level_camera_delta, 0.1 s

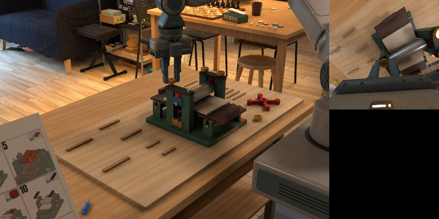R 13 435 1148, 0 100 -1, 93 0 38, 25. Base. Camera 615, -1 42 91, 100 2 0

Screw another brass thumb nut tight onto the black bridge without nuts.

R500503500500500500475 B500500500
